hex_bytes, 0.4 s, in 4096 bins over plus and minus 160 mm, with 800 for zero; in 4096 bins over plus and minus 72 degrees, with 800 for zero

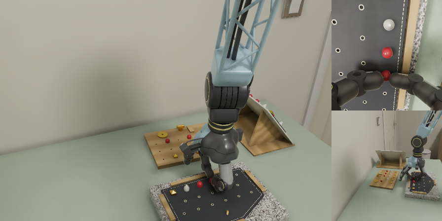R 123 594 631, -2 100 5, -36 -6 93, 7, tips 0 -17 158, 30 94 176, 0 14 160, -30 95 176. Camera 640, 0 52 86, 100 0 0

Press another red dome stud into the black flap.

8008087B8800800800EE080078882C8008008008008A5841800800800
